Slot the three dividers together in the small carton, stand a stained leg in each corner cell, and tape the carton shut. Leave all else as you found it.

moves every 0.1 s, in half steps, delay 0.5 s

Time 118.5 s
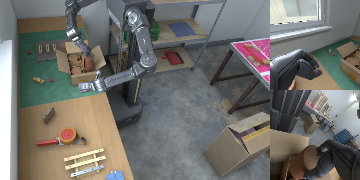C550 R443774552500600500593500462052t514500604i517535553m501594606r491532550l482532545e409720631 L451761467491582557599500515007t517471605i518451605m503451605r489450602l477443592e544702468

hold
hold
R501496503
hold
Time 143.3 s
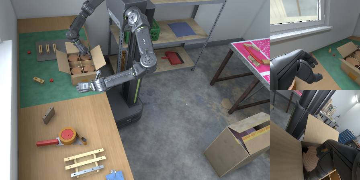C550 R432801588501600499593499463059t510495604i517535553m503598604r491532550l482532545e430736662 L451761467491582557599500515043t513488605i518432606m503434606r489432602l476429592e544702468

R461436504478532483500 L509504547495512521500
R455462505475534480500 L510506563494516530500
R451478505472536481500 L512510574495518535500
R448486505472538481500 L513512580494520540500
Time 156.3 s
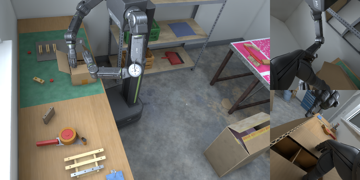C550 R417801560500600500524500403081t513493603i517589604m504589605r489590602l477588586e424735651 L443781551476567570531574440081t519509604i518411604m503410606r489410602l477412586e525746500

R464432556457520495500 L502508501499502502500t496506498
R447446553453518497500 Lt497507498
R425468546453516502500 Lt498507498
R410484540452514503500 Lt498508497
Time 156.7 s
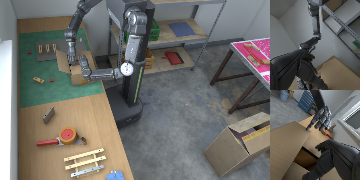C550 R415795564501599489517489402081t513492603i517589604m503589605r489590602l477588586e425732660 L438791550481570569528571435081t510506605i518411604m503410606r489410602l477412586e517747502

R399496537451512505500 Lt499508497
R397502536449510507500
R399504537448510508500 Lt500507498
R400506536448510508500 Lt501507498
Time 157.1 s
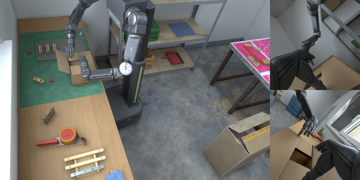C550 R408785572502594466508466406081t513490603i517589604m504589605r489590602l477588586e428727673 L438791550482571568527570434081t510507604i518411604m503410606r489410602l477412586e516748503

R401508534448510508500
R407508526449510507500 Lt502507498
R436508497458508505500 Lt503507498
R472508464469506503500
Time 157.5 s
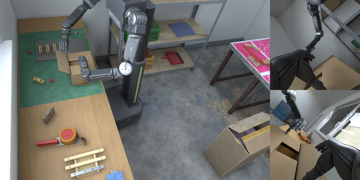C550 R394785576498584446504446416081t513490603i517589604m504589605r489590602l477588586e437736670 L438791550482571568527570434081t510509603i518411604m503410606r489410602l477412586e516748503

R507506437482504502500 Lt503507498
R531500429
R546474447501500503500e525510517 Lt503507498
R556450475506498502500
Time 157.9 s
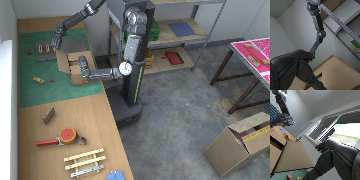C550 R378785581492566425503425434081t513490603i517589604m504589605r489590602l477588586e437743657 L438791550482571568527570434081t510510603i518411604m503410606r489410602l477412586e516747503

R569438499507496500500 Lt504508497
R583440511508494498500
R594454516508494498500t504505502 Lt504506498
R600468520508494498500
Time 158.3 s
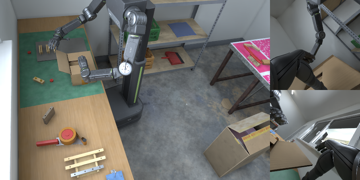C550 R378786572490557419502418442081t513490603i517589604m504589605r489590602l477588586e438746650 L437791550482571568527570434081t511510603i518411604m503410606r489410602l477412586e516747503

R603490523508494498500t506507503e546480571 Lt504505498
R601510523510494500500t506507503
R593534523510494500500t506506502
R583552521510494500500 Lt504505498
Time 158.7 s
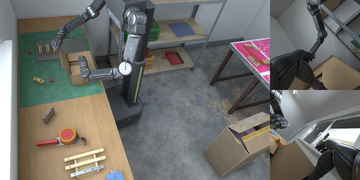C550 R387778572491561421504421439081t509485601i517589604m504589605r489590602l477588586e444744664 L437791550482571568527570434081t512512603i518411604m503410606r489410602l477412586e516747503

R568564518508494498500
R555570511508494498500t508498500
R539562507508496498500t510496500
R527550504t510494499
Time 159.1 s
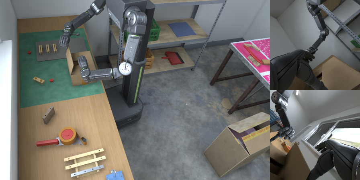C550 R403777576493565424506425435081t512491604i517589604m504589605r489590602l477588586e452742674 L437791550482571568527570434081t513511603i518411604m503410606r489410602l477412586e516747503

Rt509493498 Lt502504499
R509518501t507493497 L504502501
Rt506493497 Lt501503499
hold
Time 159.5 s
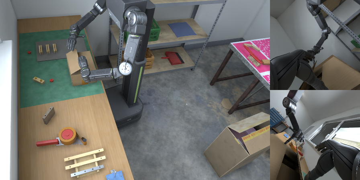C550 R413788579496569428508428431081t510496605i517589604m504589605r489590602l477588586e457743674 L437791550482571568527570434081t514512603i518411604m503410606r489410602l477412586e516747503

Rt503494498
Rt501494498 Lt500502499
R502500501t497503501i500497501m500497500r500497500l500498501 Lt499502499
R501492506t495510501i500492501m500492500r500491500l500494503e492492509 L504494498
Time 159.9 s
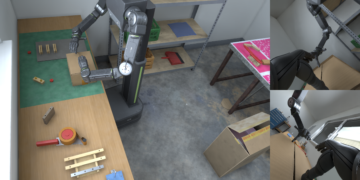C550 R415791579496570429508429430081t518492604i517589604m504589605r489590602l477588586e458744673 L438791550482571568527570434081t515512603i518411604m503410606r489410602l477412586e516747503

R500480510t495513501i500489501m500488500r500488500l500492504 L506482492t500502499
R501456520t496511500i500488500m500488500r500488500 L508458481e516484472
R501434530500498500500t498508500i500489500m500488500r500489500l500494503 L510436471t500502499e526478459
R503410541t500508500i500493500m500496500r500493500l500492502 L516412460503498499500e532470449
R501396552503500499500t502522497i500486499m500491499r500496500 L517398451t498501499e536464444
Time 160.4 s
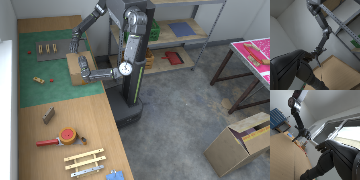C550 R415791579496570429508429430081t518493604i517588605m504588605r489588602l477586586e458744673 L438791550482571568527570434081t514512603i518411604m503410606r489410602l477412586e516747503

R494406566505506496500t501499500i500498500m500498500 L514398441503494495500
R482426582508512491500l500499500e511426568 L509408431507486490500t498498501
R470448601512518486500e526432561 L502414419509478484500
R460460615516524484500e538438555 L497416406510470478500
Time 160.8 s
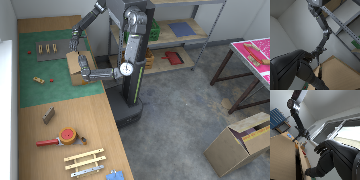C550 R415783583496570429508430430049t512510605i517572605m504572605r489572602l477576591e457738681 L439783546482571568527570434081t515512602i518411604m503410606r489410602l477412586e520745497

R453466625518530481500e540436552 L493414398510464475500
R449468630521532480500e542440546 L489414396511462474500
R447468634521534480500e542444538 L489414396511462474500
R446468635521534480500e545460526 L489414396511462474500
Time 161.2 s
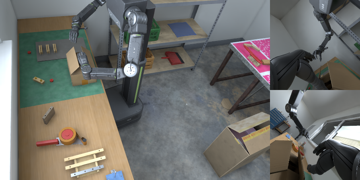C550 R413771593496573432504432427044t513512605i517569605m504570605r489571602l477572592e458726692 L440770537481570568533570437081t513512602i518411604m503410606r489410602l477412586e525738489

R446470635522534479500e546476517 L488414394511460474500
R445470637522534479500e543490508 L489414396511460474500
R445472637522534479500e533494505 L488414394511460474500
R445470637522534479500e520498502 L489414396509462472500
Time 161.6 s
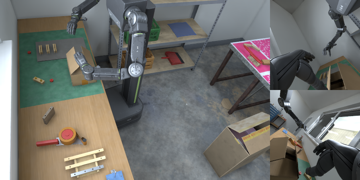C550 R405766616493581441483441421048t513509605i517569605m504570605r489571602l477572592e465717700 L438755519477569568555567451081t512511603i518411604m503410606r489410602l477412586e531730481

R445472637522534479500e510502500 L488414394509462472500
R445470637522534479500e498502499 L488414394509462472500
R445472640522536479500e487496501 L488414394511460474500
R447470638522536479500e476492503 L489414396510460475500
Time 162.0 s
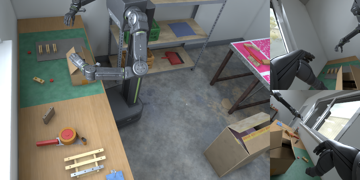C550 R396761637493587452463453420048t513509605i517569605m504570605r489571602l477572592e471714702 L435741502473569567574559468081t512511603i518411604m503410606r489410602l477412586e536720475

R447470638522536479500e468486505 L489412396510460475500
R445470637524534480500 L489412396508460474500
R445470637525534478500 L488412394509460472500
R444470634522534479500 L489416396511460474500
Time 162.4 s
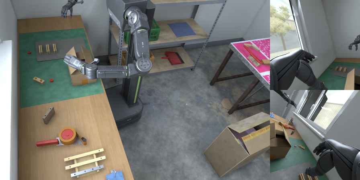C550 R388758655496592462447466423048t513509605i517569605m504570605r489571602l477572592e472714702 L433730488471570565586549485081t512511603i518411604m503410606r489410602l477412586e537709470

R449472623521532480500 L490422406510464475500
R456476606519528484500 L492432419508468478500
R469480581515520489500 L496448439506476485500
R480486557510514492500e467468502 L498464457502484489500
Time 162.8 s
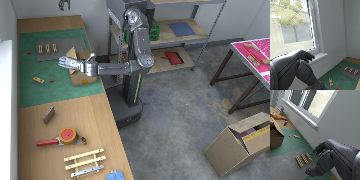C550 R380753677501596473430481431048t513509605i517569605m504570605r489571602l477572592e466710703 L431716471467572562593537507081t512511603i518411604m503410606r489410602l477412586e536701467

R489490534 L500480476502490494500
R496494517
hold
hold
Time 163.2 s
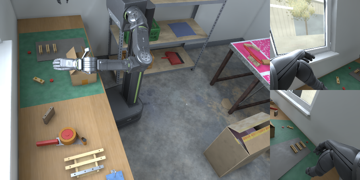C550 R371750697508598483418497443048t513509605i517569605m504570605r489571602l477572592e457704704 L429703455465573559594522527081t512511603i518411604m503410606r489410602l477412586e531695465

L503498499
hold
hold
hold
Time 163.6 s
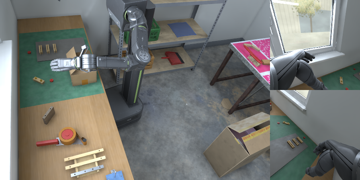C550 R370749702510598485416500446048t513509605i517569605m504570605r489571602l477572592e455701704 L428701452465574558593519532081t512511603i518411604m503410606r489410602l477412586e530694465

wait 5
B500501501
B499504508
B498509520
B498514533
B497519544
B495524554
B494528562
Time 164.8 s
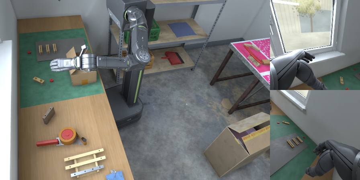C550 R369749700510598485416500445048t513509605i517569605m504570605r489571602l477572592e455701703 L429701451465574557593519532081t512511603i518411604m503410606r489410602l477412586e531694464

B494531569
B493533574
B492534577
B492534577
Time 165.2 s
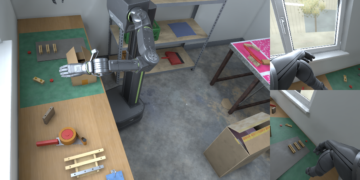C550 R362749675512598487424500435048t513509605i517569605m504570605r489571602l477572592e447701689 L453701435458574553588519544081t512511603i518411604m503410606r489410602l477412586e553694461

B493533575
B493531571
B494529566
B495526558
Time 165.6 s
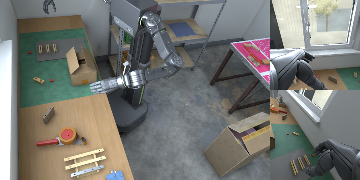C550 R358749635514598489438500422048t513509605i517569605m504570605r489571602l477572592e438701661 L493701417448574544578519560081t512511603i518411604m503410606r489410602l477412586e591694462

B496521548
B497516537
B498511526
B499506514
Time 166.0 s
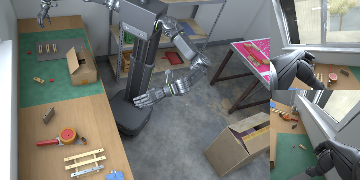C550 R364748589516599493456500410048t513509605i517569605m504570605r489571602l477572592e435701633 L543701406440574531563519575081t512511603i518411604m503410606r489410602l477412586e627694471

B502501509
B509497519
B519494536
B527492552
